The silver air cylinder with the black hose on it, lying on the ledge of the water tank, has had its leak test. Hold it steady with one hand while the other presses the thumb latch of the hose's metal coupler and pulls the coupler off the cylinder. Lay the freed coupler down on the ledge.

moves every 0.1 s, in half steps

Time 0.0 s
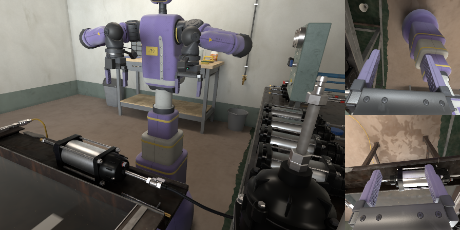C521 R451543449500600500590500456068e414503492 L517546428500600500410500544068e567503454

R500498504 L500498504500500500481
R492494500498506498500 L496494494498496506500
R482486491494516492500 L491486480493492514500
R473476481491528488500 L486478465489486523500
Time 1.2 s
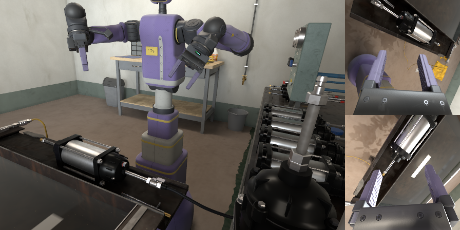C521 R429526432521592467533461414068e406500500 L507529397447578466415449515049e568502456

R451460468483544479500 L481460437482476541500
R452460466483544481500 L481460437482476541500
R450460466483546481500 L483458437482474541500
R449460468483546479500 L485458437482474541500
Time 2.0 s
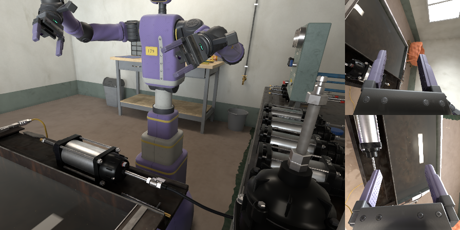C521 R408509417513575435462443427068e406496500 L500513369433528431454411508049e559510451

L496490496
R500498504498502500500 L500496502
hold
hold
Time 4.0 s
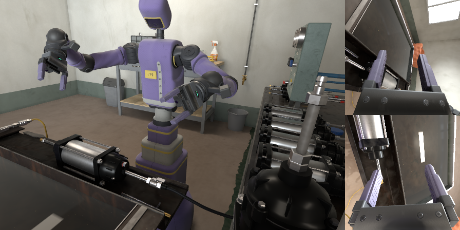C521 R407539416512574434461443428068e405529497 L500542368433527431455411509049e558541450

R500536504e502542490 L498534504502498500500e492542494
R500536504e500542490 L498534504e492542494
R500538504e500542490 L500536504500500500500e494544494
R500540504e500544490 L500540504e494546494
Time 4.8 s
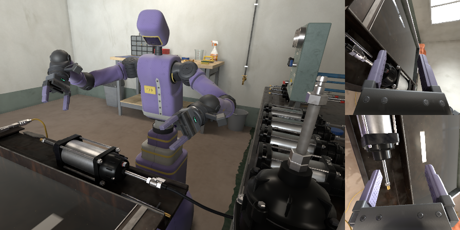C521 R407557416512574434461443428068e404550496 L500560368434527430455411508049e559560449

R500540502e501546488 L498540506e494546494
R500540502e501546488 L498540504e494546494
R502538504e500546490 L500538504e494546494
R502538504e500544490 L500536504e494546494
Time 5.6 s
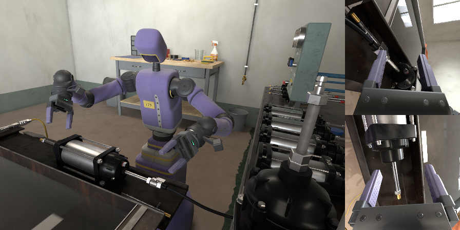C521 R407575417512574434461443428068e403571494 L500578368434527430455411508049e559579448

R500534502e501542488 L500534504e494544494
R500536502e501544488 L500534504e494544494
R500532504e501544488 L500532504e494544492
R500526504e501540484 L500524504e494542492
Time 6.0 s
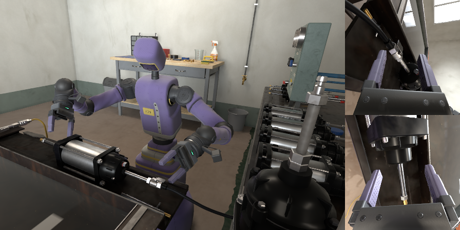C521 R407582417512574434461443428068e402581492 L500585368434527430455411508049e559588448

R500518504e503532486 L500516504498500500500e494532492
R502510504e504518490 L502508504e494520494
R502502504e504508492 Le492512496
hold
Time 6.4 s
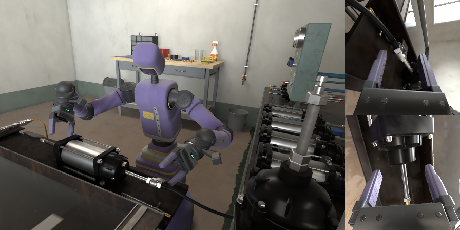C521 R408584417512574434461443428068e402586490 L500587368434527430455411508049e560593447

hold
R500502502
R502508496
R505516488
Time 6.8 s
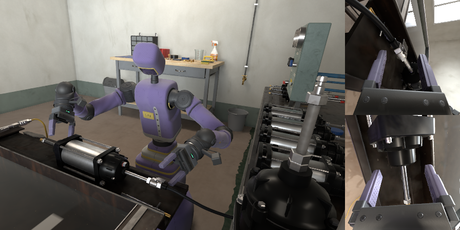C521 R408585416512574434461443428068e403586490 L500587368434527430455411508049e560593447

R507526480500498500500
R509532476
R509530476
R505526480
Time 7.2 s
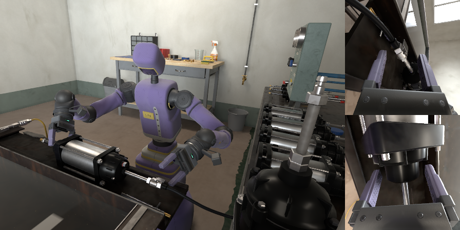C521 R410592410513575435461443427068e405588488 L500587368434527430455411508049e560593447

R503518488
R502510494
R502504498
L500498504
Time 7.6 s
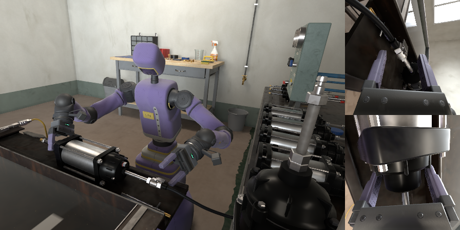C521 R410594408513574435461443428068e406589487 L500587368434527430455411508049e560593447

hold
hold
hold
hold
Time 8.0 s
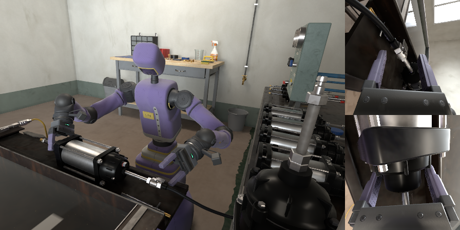C521 R410594408513574434461443428068e406589487 L500587368434527430455411508049e560593447

R500498506
hold
hold
R500498504
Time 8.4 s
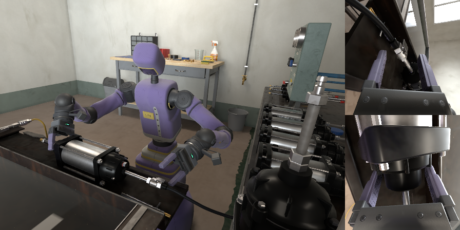C521 R410594408513574434461443428068e406589487 L500587368434527430455411508049e560593447

hold
R500498504500500500460
R500500504500500500460 L500502502
R500500502500500500460 L500504500
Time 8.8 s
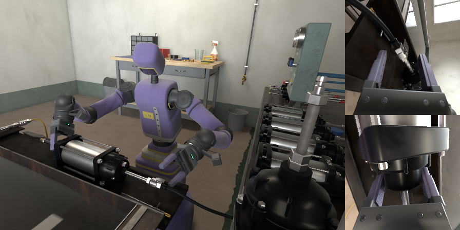C521 R410594408513574434461443428051e406589487 L500588368434527430455411508049e559593447

R500500504500498500460 L494510496
R500500504500498500490 L488514489500498500500
R500500504500500500490 L483512483
R500500504500500500490 L481506483
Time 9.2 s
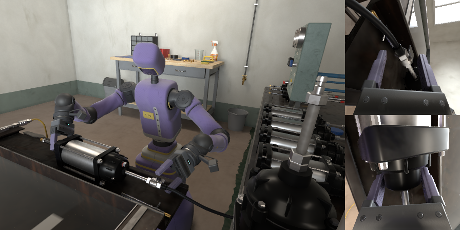C521 R410594408513574434461443428051e406589487 L497591364434527430455411508049e556595445

L485504487
L488502491
L494500498
hold
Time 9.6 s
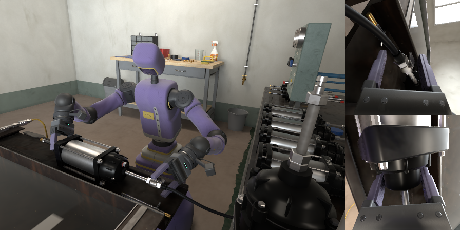C521 R410594408513574434461443428051e406589487 L495591362434527430455411508049e552595443

hold
hold
hold
hold
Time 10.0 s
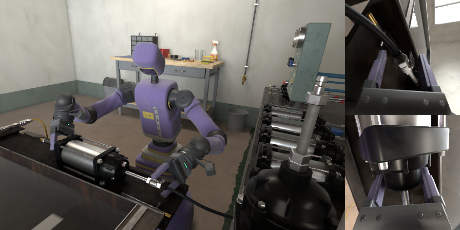C521 R410594408513574434461443428051e406589487 L495591362434527430455411508049e552596443

L500496506
hold
hold
hold
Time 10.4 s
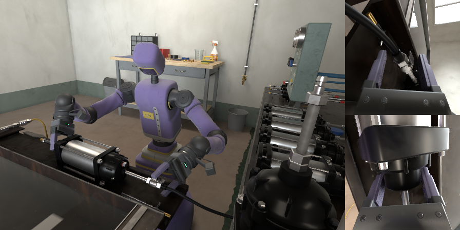C521 R410594408513574434461443428051e406589487 L495591363434527430455411508049e553595443

L500498504500500500460
L500498504500500500460
L500498504500500500460
L500498504500500500461
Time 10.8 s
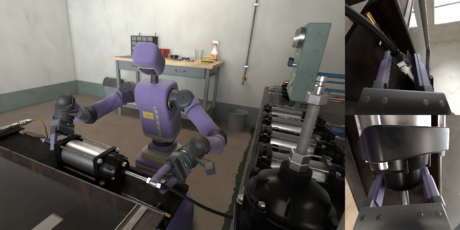C521 R410594408513574434461443428051e406589487 L495591363434527430455411508032e553595443

hold
L500500504
hold
hold
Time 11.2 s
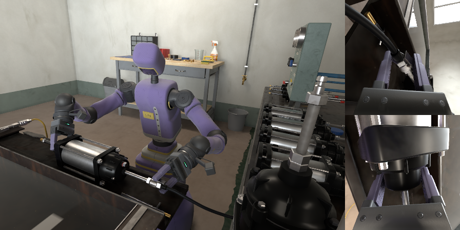C521 R410594408513574434461443428051e406589487 L495591363434527430456411508031e552595443

hold
hold
L502500504
hold
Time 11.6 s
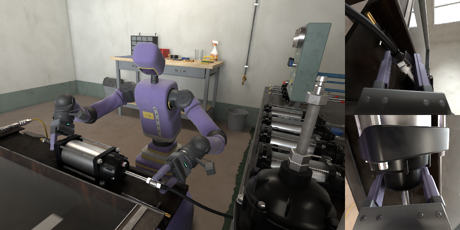C521 R410594408513574434461443428051e406589487 L495591363434527430456411508031e552595443

L504502502
L508502500
L512504499
L518504495
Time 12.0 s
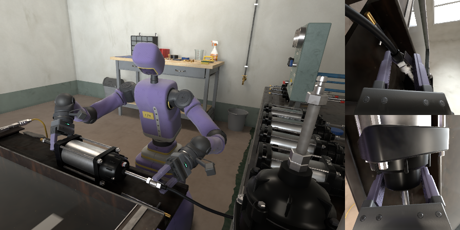C521 R410594408513574434461443428051e406589487 L495591363433526431456410508031e552595443

L522504491
L529504489
L522502493
L518500495
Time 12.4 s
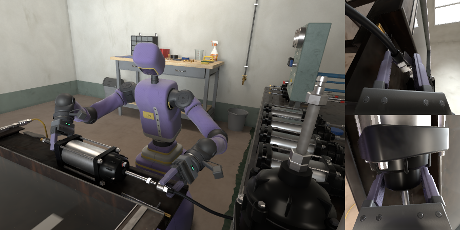C521 R410594408513574434461443428051e406589487 L500592360434527430455411508031e553595443

L512496499
hold
R500500502 L500496502
hold
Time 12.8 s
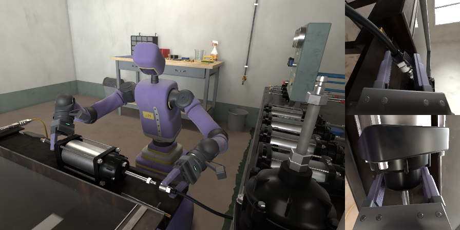C521 R410594408513574434461443428051e406589487 L502591359434527430455411508031e553594443

hold
hold
L500500504504498494500
L500502506513498489500
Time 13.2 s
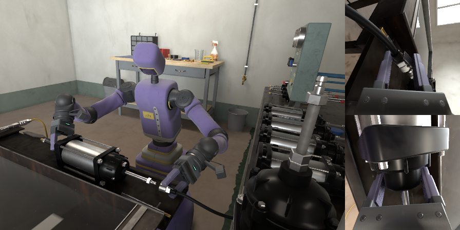C521 R410594408513574434461443428051e406589487 L502592359436531430452412505031e553594443

L502502510521498483500
L505504512525496479500
L507506516527496477500
R498500504 L505506518527496475500
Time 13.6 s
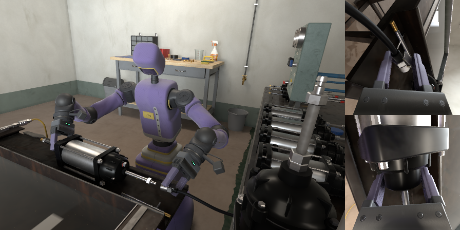C521 R410594408513574434461442428051e406589487 L503593362444554437439422487031e553589440

L503508520527496475500
L501508522527496475500
L499510522527496475500
R500500502 L497510522529496477500
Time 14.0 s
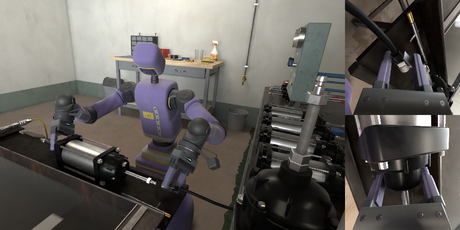C521 R410594408513574434461442428051e406589487 L503596366458575449426439470031e548584436

L493510518529496477500
L491512514527496475500
L494512510523496477500
L496510506519498483500
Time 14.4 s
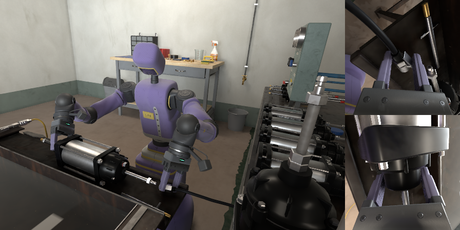C521 R410594408513574434461442428051e406589487 L502599368473589463419458459031e539579431

L498506506515498489500
L500502506508498492500
L500500504504500494500
R500500504
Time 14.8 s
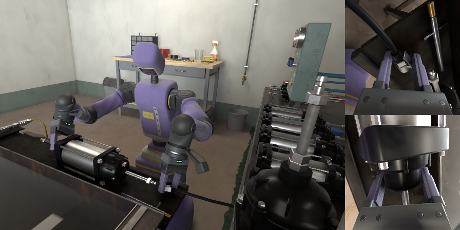C521 R410594408513574434461442428051e406589487 L502600368479593471417467455031e535576429

hold
hold
R500500504500498500516 L500496504498500500510
hold
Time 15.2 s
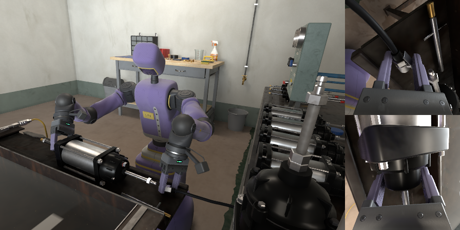C521 R410594408513574434461442428055e406589487 L502600368479593470417467455036e535576429

hold
L500496506
R500492508 L502490508
R497486514 L504482510
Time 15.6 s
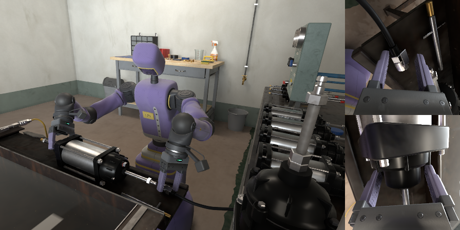C521 R410593409513574434462442428067e406589487 L502598368479593470417467455041e535576429

R495474524 L507468514
R494464536 L511454519
R492454542 L513444525
R490448546 L515438531
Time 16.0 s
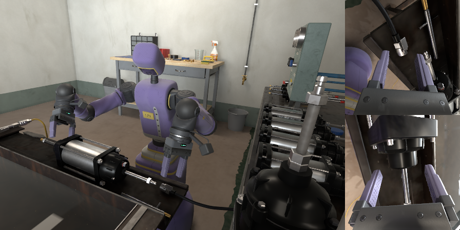C521 R408585417513574434462442428067e403587490 L504588372479593470417467455041e537573429

R492446550 L524434543e524468505
R492450548 L531436556e543464514
R494458538 L531448558e541474516
R495470528e488478507 L526464549e535478516
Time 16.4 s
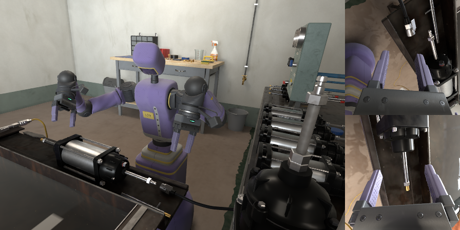C521 R407575426513574434462442428067e400583493 L511575383479593469417467456041e546567432

R495484514e492484508 L515482529
R500494506 L505494512
hold
hold
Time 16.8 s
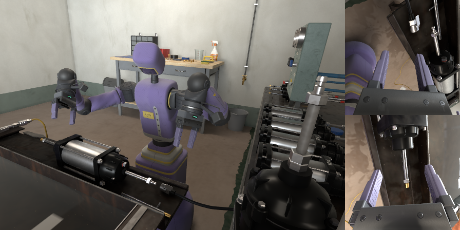C521 R406574426513574434462443428067e398581494 L512574385479593470417467455041e549565434

hold
R500498504
hold
hold
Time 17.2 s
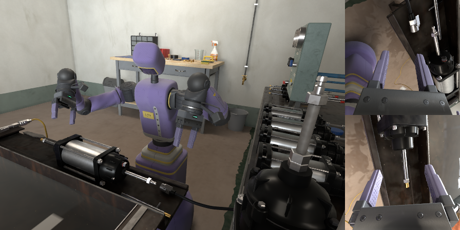C521 R406573426513574434462442428067e398581494 L512574385479593470417467455041e549565434

hold
hold
hold
hold
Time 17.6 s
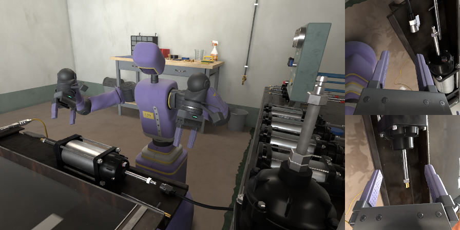C521 R406574426513574434462442428067e398581494 L512574385479593470417467455041e549565434

hold
hold
hold
hold
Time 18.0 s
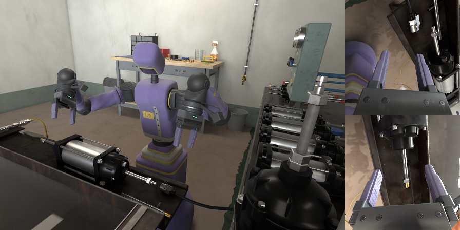C521 R406574426513574434462442428067e398581494 L512574385479593470417467455041e549565434

done
